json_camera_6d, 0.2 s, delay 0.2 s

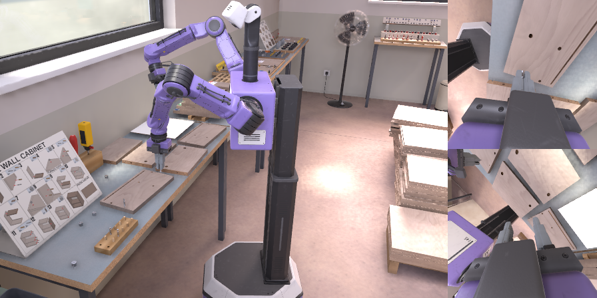R -297 -265 1945, 26 97 4, -53 10 84, 44. L -273 72 1707, -2 91 41, -97 -11 21, 5. Base. Camera 1663, 1 -91 -42
{"right": {"position": [-0.297, -0.265, 1.945], "rotation": [-0.810, 0.238, -0.536, -0.528, 0.104, 0.843], "gripper": 0.044}, "left": {"position": [-0.273, 0.072, 1.707], "rotation": [-0.240, 0.395, -0.887, -0.971, -0.115, 0.211], "gripper": 0.005}, "base": [0.000, 0.000, 0.000]}

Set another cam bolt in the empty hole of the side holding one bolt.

{"right": {"position": [-0.297, -0.265, 1.945], "rotation": [-0.810, 0.238, -0.536, -0.528, 0.104, 0.843], "gripper": 0.044}, "left": {"position": [-0.265, 0.065, 1.733], "rotation": [-0.324, 0.392, -0.861, -0.946, -0.149, 0.288], "gripper": 0.000}, "base": [0.000, 0.000, 0.000]}
